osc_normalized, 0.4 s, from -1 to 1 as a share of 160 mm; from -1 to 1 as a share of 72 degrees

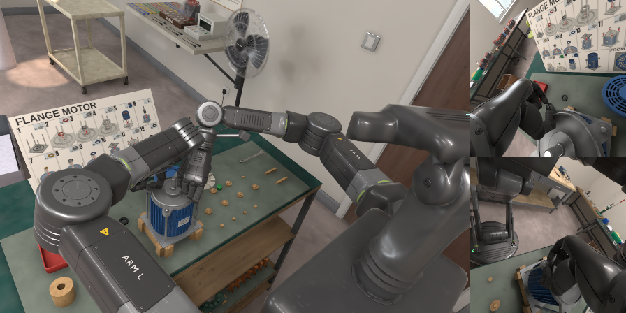R 434 -45 1042, 0 0 -100, -65 76 0, 5, tips 17 33 107, 18 62 108, 7 43 73, -10 41 64, -21 39 57. L 529 54 1042, -4 -4 -100, -70 -72 6, 6, tips 18 -32 107, 18 -61 108, 6 -44 74, -10 -40 66, -22 -39 60. Base. Camera -4 337 1664, 52 -59 -62, -64 -75 17

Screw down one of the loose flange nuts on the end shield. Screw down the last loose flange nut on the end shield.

[0.003, -0.001, -0.001, 0.000, 0.000, 0.000, 1.00, 0.000, 0.026, 0.000, 0.001, -0.047, 0.002, 0.000, 0.000, 0.000, 0.000, 0.000, 0.008, -0.003, 0.000, 0.013, 0.003, -0.001, -0.002, 0.000, 0.000, 0.000, 1.00, -0.001, 0.000, -0.005, 0.007, 0.047, 0.002, 0.000, 0.000, 0.000, 0.000, 0.000, 0.000, 0.000, 0.000, 0.000, 0.000, 0.000, 0.000]
